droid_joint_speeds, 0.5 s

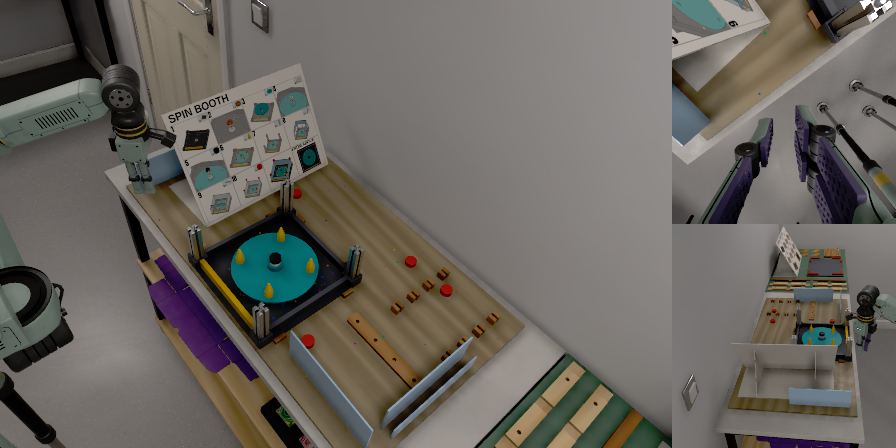R joints -93 111 62 109 59 107 11, 556 208 195, 0 0 -100, -60 -80 0, 21. Torso joints 610. Base. Camera 280 -664 1023, 49 46 -74, 76 -65 9

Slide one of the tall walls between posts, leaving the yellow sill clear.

[-0.06, -0.02, 0.22, -0.52, 0.25, 0.05, 0.12, 0.83, 0.000, 0.000, 0.000, 0.000]
